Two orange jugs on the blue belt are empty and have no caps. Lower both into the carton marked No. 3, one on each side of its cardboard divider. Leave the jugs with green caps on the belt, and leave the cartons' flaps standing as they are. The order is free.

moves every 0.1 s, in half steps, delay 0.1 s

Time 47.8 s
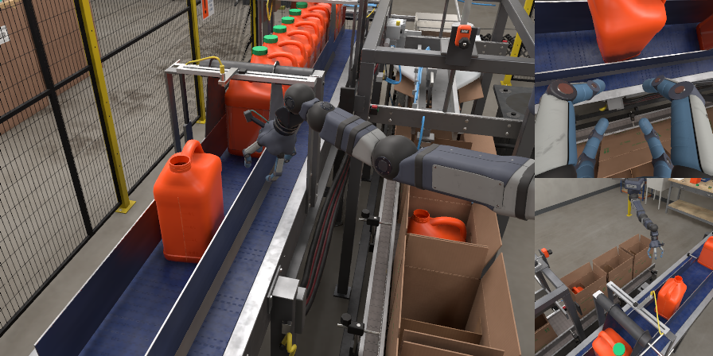C533 R495668526467588534590519539077t500453646i547500646m500546646r453500647e563624457

B503544521
B504551524
B504556527
B504561529
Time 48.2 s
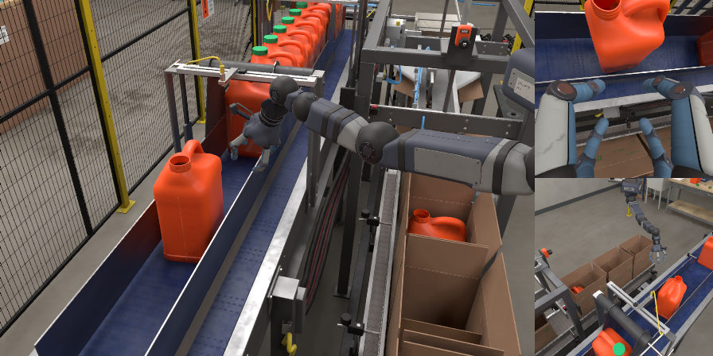C533 R487668536465588532588519544077t500453646i547500646m500546646r453500647e557624472

B504565531
B505567532
B505568532
B504567532
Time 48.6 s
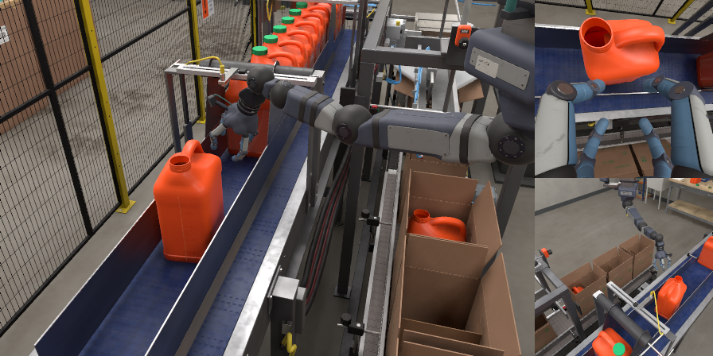C533 R469668553462588528583519553077t500453646i547500646m500546646r453500647e547624494

B504565531
B504562530
B504558528
B504553525
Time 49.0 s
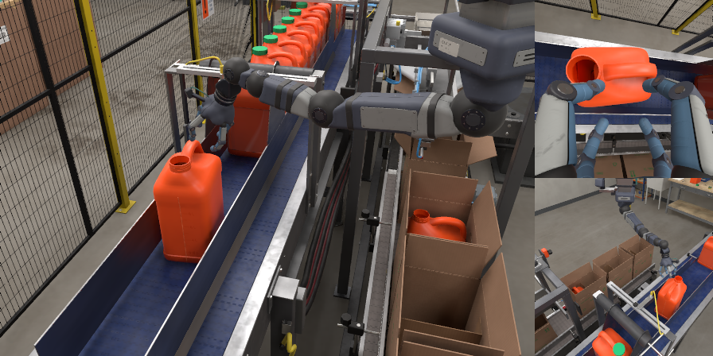C533 R451668566460588524577519561077t500453646i547500646m500546646r453500647e535624515

B504546522
B503538518
B502530514
B502522510
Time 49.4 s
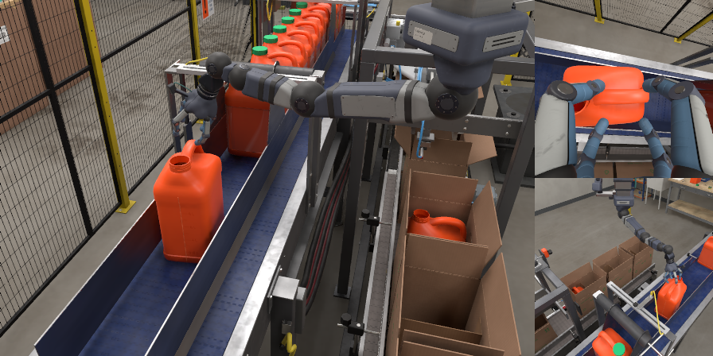C533 R439668574458588521573519565077t500453646i547500646m500546646r453500647e525624530

B501512506
hold
hold
hold
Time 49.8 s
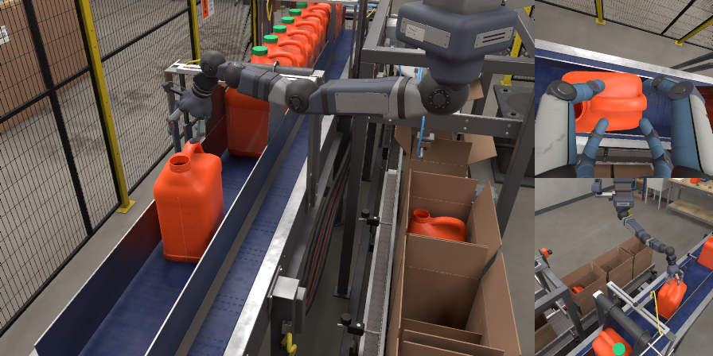C533 R436668576458588521572519567077t500453646i547500646m500546646r453500647e521624534

hold
R504512506
R510526511502500501500
R513538515
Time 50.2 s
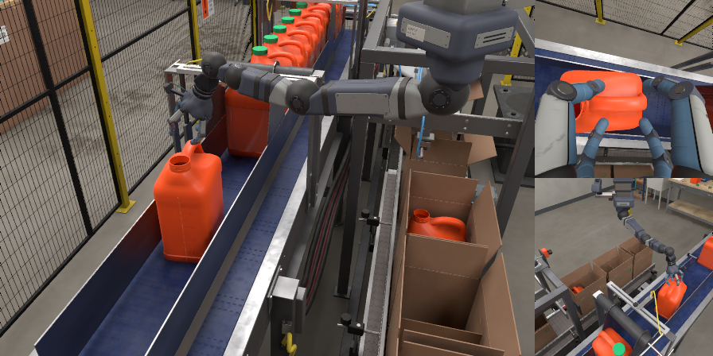C533 R436669576458588521572519566077t500453646i547500646m500546646r453500647e522625534

R511544514502502501500
R505540513
R499538506
R495534506
